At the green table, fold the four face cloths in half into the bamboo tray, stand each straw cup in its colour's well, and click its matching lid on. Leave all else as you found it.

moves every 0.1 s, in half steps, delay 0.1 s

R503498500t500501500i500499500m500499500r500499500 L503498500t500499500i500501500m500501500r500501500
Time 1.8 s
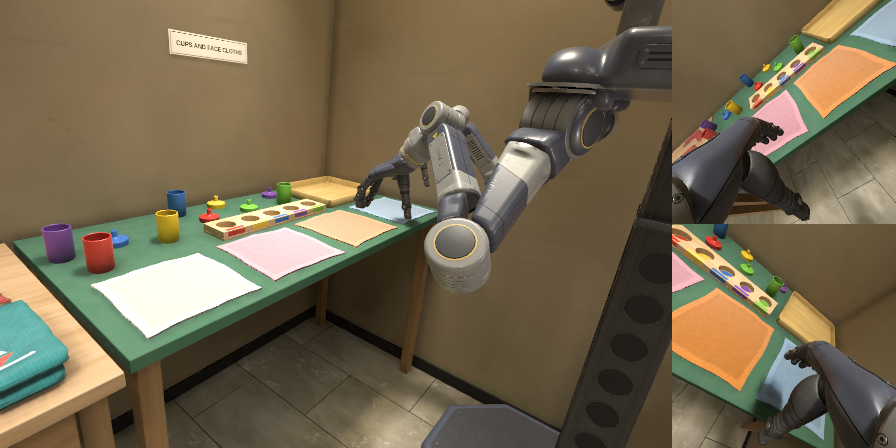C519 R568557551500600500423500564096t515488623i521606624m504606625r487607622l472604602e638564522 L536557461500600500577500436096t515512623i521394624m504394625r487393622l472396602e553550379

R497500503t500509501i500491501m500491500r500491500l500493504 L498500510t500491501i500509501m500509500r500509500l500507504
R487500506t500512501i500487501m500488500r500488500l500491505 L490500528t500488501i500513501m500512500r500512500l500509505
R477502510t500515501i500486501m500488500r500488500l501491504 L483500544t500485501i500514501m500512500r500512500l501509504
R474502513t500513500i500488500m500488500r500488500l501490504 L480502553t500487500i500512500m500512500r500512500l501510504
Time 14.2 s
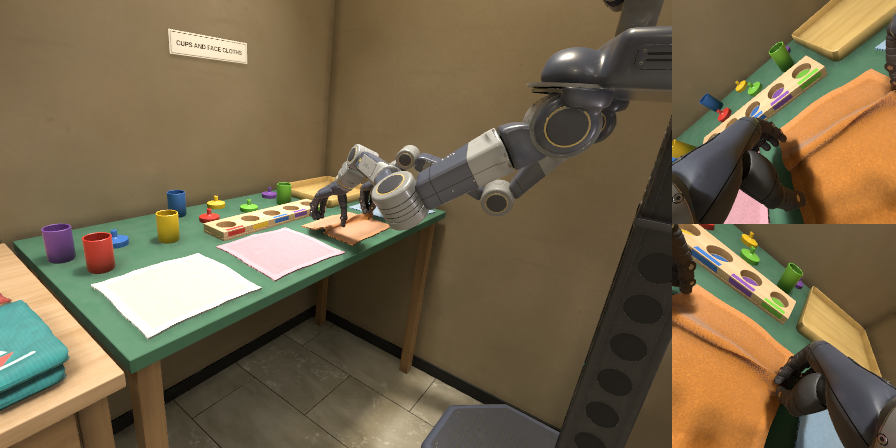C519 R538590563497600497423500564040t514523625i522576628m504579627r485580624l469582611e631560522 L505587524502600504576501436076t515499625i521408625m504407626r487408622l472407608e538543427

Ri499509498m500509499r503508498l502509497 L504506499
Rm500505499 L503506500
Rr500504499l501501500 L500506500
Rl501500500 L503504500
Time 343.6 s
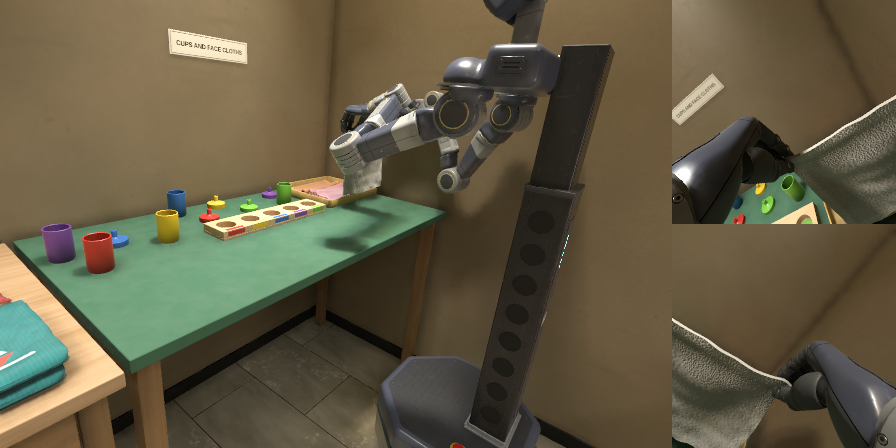C519 R550527642461588526432454556000t517539625i522555627m503549626r488546622l472549610e615562593 L514527599467588533569547444000t515458626i522444627m504449627r488453622l472451609e513532509

B524498499
B517499500
B509499500
hold
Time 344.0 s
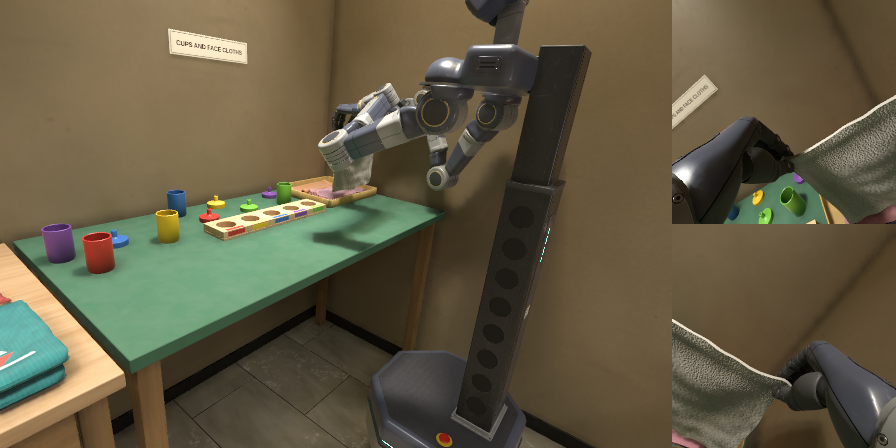C519 R544527647461588526432454556000t517539625i522555627m503549626r488546622l472549610e609562598 L508527604467588533568547444000t515458626i522444627m504449627r488453622l472451609e507532514

hold
hold
hold
hold
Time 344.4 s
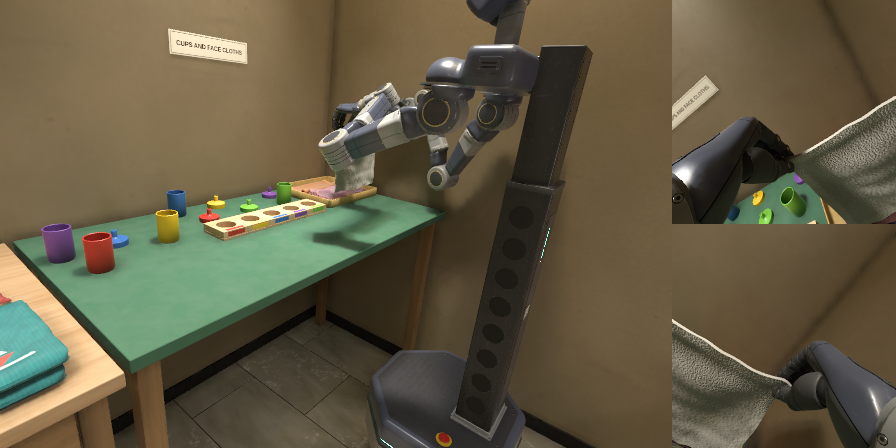C519 R545526647461588526432453556000t517539625i522555627m503549626r488546622l472549610e610562598 L509526604466588533568547444000t515458626i522444627m504449627r488453622l472451609e507532514

hold
hold
hold
hold
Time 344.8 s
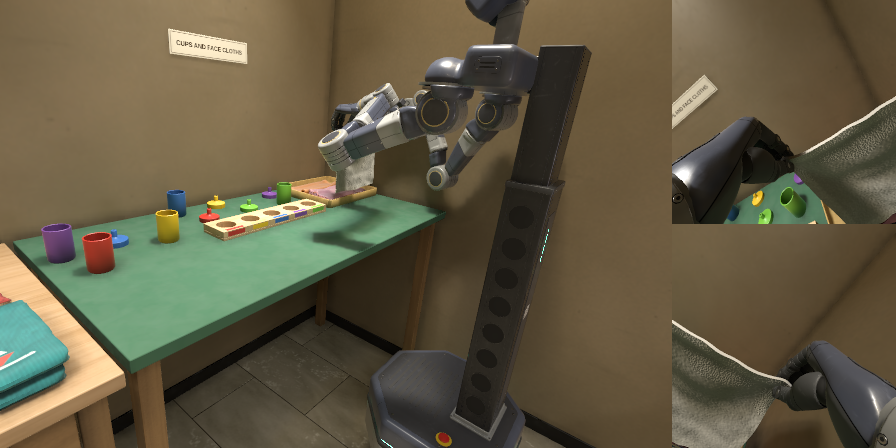C519 R545527647461588526432453556000t517539625i522555627m503549626r488546622l472549610e609562598 L509527604466588533568547444000t515458626i522444627m504449627r488453622l472451609e507532514

hold
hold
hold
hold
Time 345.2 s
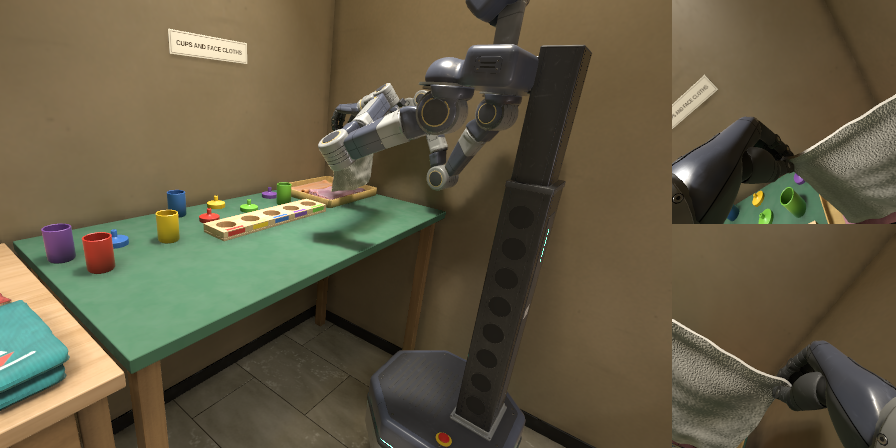C519 R545526647461588526432453556000t517539625i522555627m503549626r488546622l472549610e609562598 L509527604466588533568547444000t515458626i522444627m504449627r488453622l472451609e507532514

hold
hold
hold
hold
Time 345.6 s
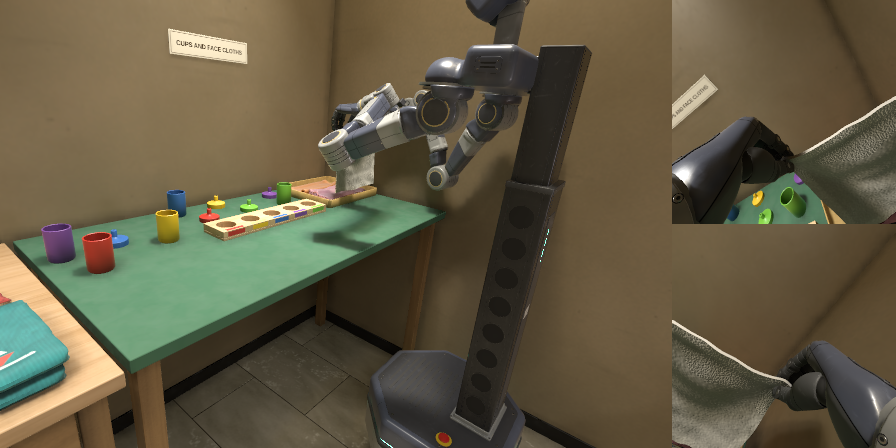C519 R545526647461588526432453556000t517539625i522555627m503549626r488546622l472549610e609562598 L509527604466588533568547444000t515458626i522444627m504449627r488453622l472451609e507532514

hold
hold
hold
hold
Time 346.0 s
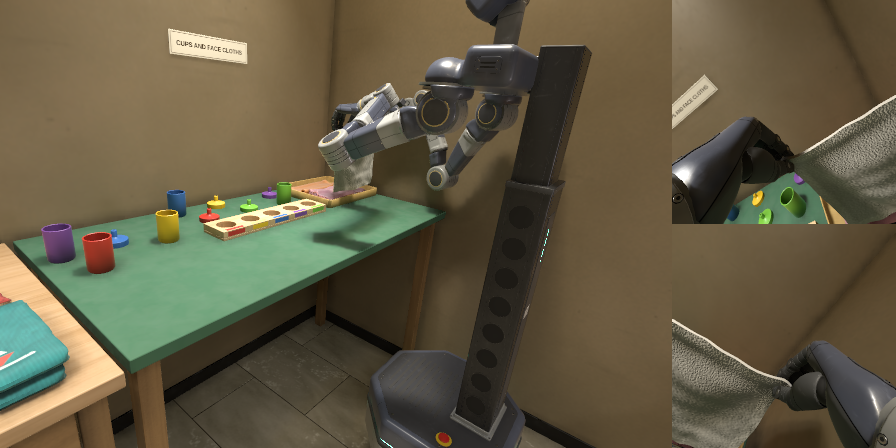C519 R545526647461588526432453556000t517539625i522555627m503549626r488546622l472549610e609562598 L509527604466588533568547444000t515458626i522444627m504449627r488453622l472451609e507532514

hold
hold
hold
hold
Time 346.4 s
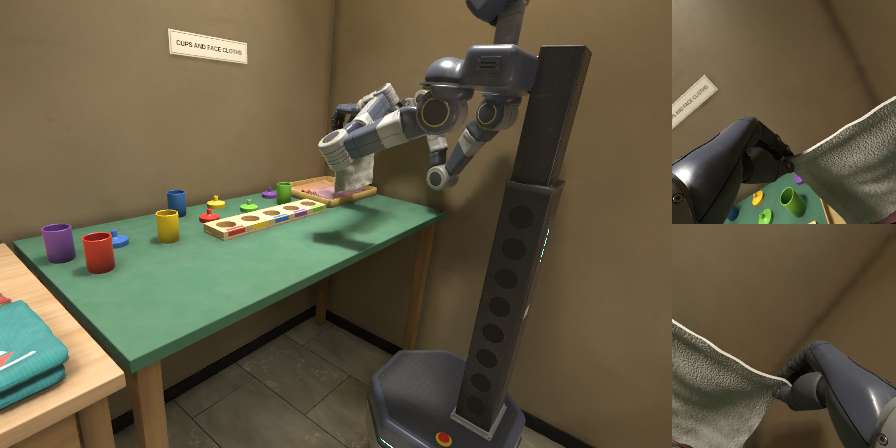C519 R545526647461588526432453556000t517539625i522555627m503549626r488546622l472549610e609562598 L509527604466588533568547444000t515458626i522444627m504449627r488453622l472451609e507532514

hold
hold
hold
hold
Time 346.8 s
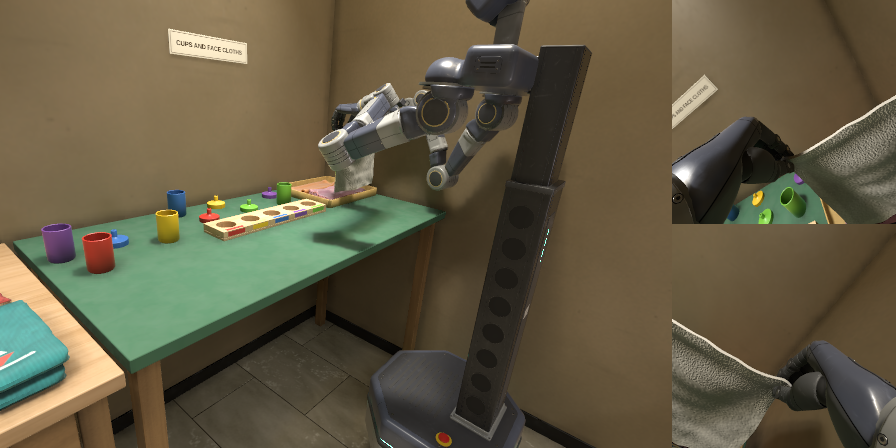C519 R545526647461588526432453556000t517539625i522555627m503549626r488546622l472549610e609562598 L509527604466588533568547444000t515458626i522444627m504449627r488453622l472451609e507532514

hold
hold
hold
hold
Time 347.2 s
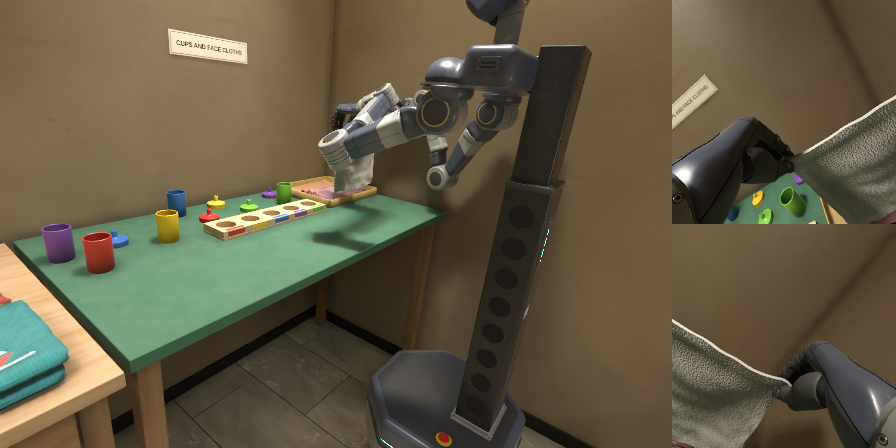C519 R545526647461588526432453556000t517539625i522555627m503549626r488546622l472549610e609562598 L509527604466588533568547444000t515458626i522444627m504449627r488453622l472451609e507532514

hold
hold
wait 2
R495504497 L496502495
R489508496 L492506494
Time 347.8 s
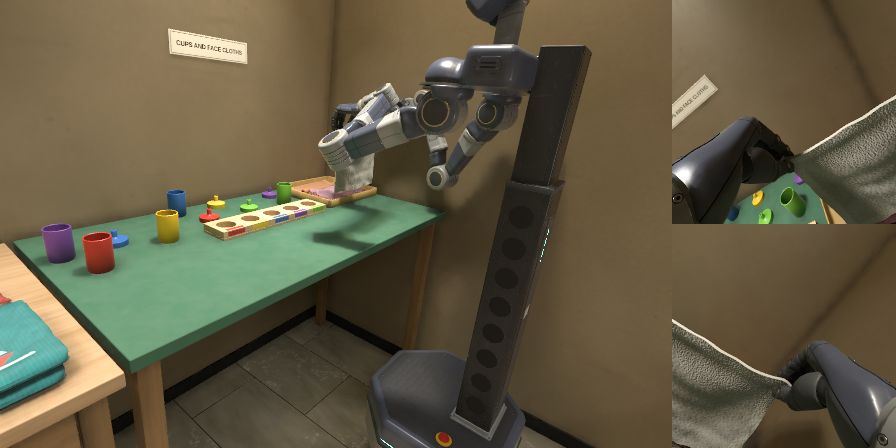C519 R545526647461588526432453556000t517539625i522555627m503549626r488546622l472549610e609562598 L509527604466588533568547444000t515458626i522444627m504449627r488453622l472451609e507532514

R486512496 L492510494499500498500
R487514498500500497500 L493512495
R492516499 L492514497
R493518501499500498500 L492516499499500498500
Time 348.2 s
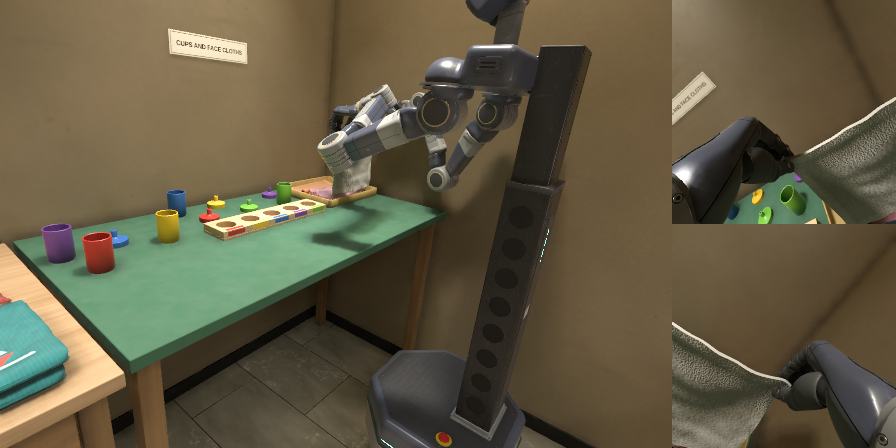C519 R542530647462589526431454556000t517539625i522555627m503549626r488546622l472549610e610563596 L507529604467589532569546444000t515458626i522444627m504449627r488453622l472451609e507534512

R493522501 L494520502
R494524502499500498500 L495524504499500496500
R492524507497500497500 L493524504
R489522509 L488522508499500498500
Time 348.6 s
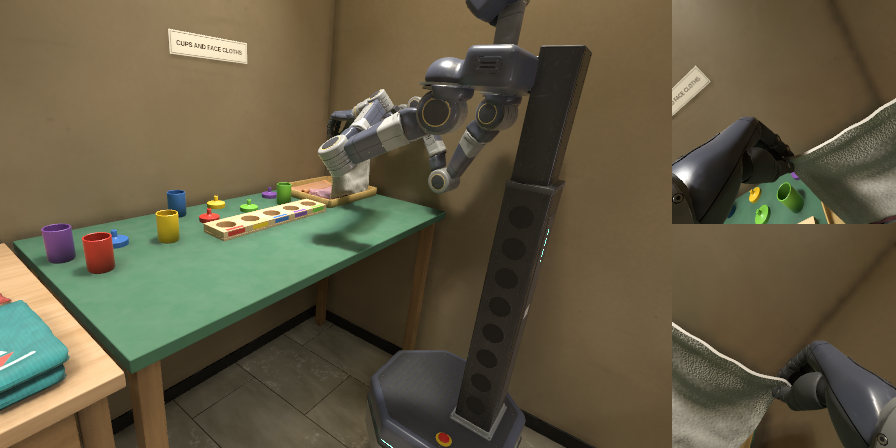C519 R540535648463590525431456557000t517539625i522555627m503549626r488546622l472549610e611565595 L505534605469590531570544443000t515458626i522444627m504449627r488453622l472451609e508537511

R485520510499500498500 L486522512499500498500
R484520512497500497500 L485520513497500497500
R483520515 L482520513
R482522516499500498500 L481522514499500498500e499498498
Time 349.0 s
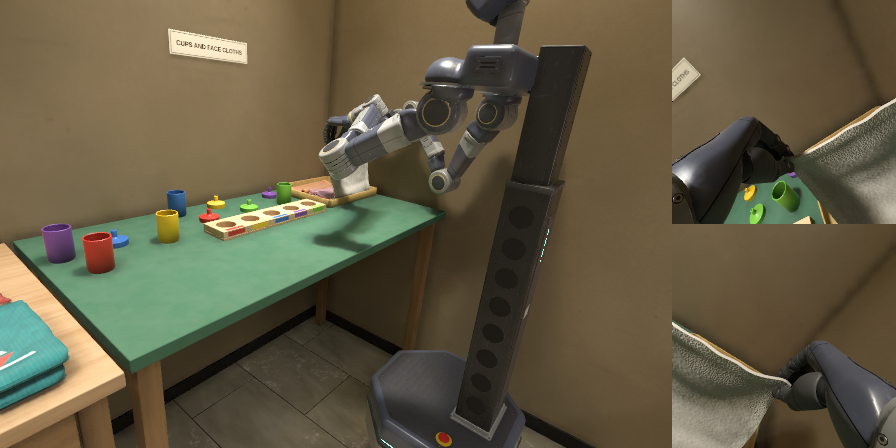C519 R537539650465591523430458558000t517539625i522555627m503549626r488546622l472549610e611565594 L502539607471591530570542443000t515458626i522444627m504449627r488453622l472451609e508538510

R481522514497500497500 L481522514499500498500
R481522514 L481520514497500497500
R481522514500500497500 L482522516
R481522514499500496500 L479522516500500497500
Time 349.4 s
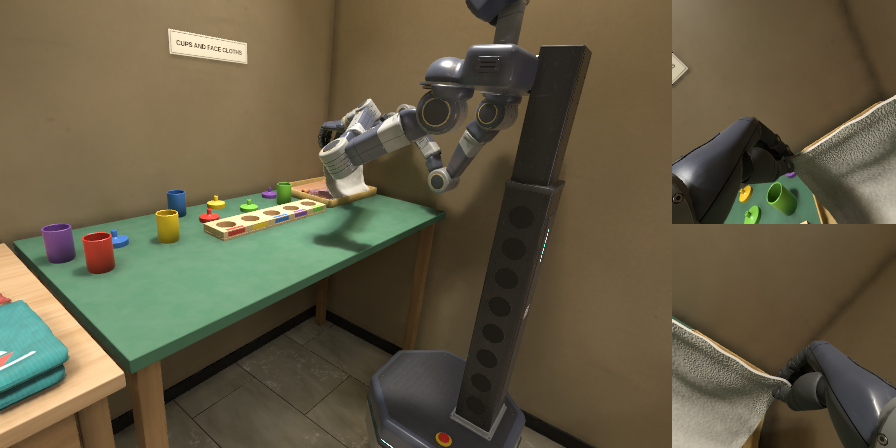C519 R533545654467592521429461558000t517539625i522555627m503549626r488546622l472549610e610564595 L498544611472592528571539442000t515458626i522444627m504449627r488453622l472451609e508537511

R481522514 L479524516499500496500
R479522516499500498500 L481522514
R479522516 L481522514499500498500
R481520514499500498500 L481522514
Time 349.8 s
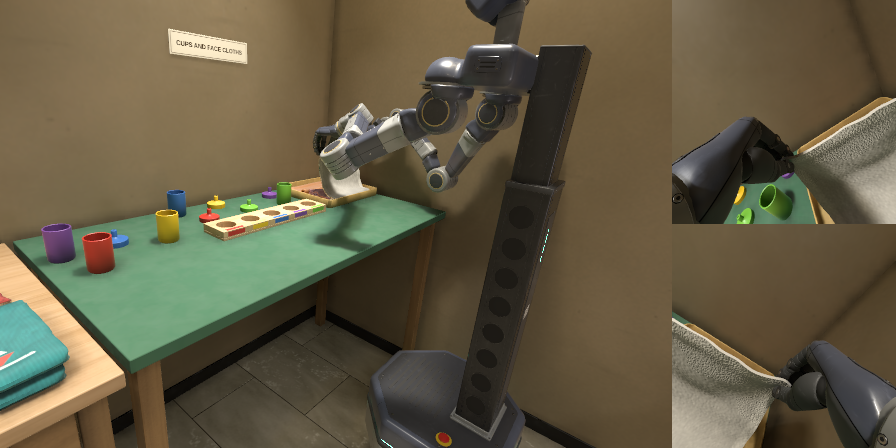C519 R528550658469593520428463559000t517539625i522555627m503549626r488546622l472549610e608563596 L493550615474593527572537441000t515458626i522444627m504449627r488453622l472451609e509538512

R482520513 L481522514499500498500
R483520515 L482522513
R482520516500500500500 L483520515
R483518515499500498500 L483518515500500500500e499492508
